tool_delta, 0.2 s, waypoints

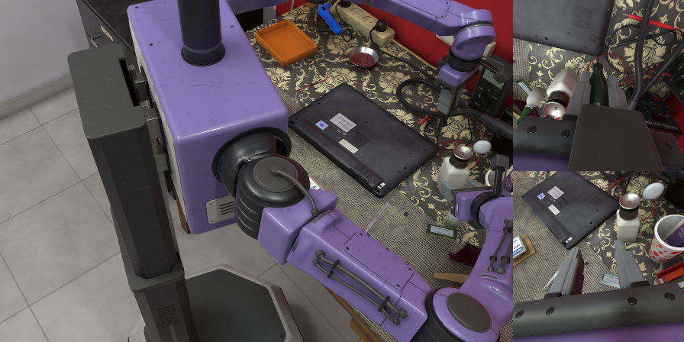R 405 918 697, -9 58 81, 99 0 10, 42. L 442 933 954, 1 100 -1, 72 0 69, 23. Base. Camera 1096, 0 78 63, 100 1 0

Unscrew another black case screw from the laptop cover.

R500500500 L497504499501500584477 B500500500
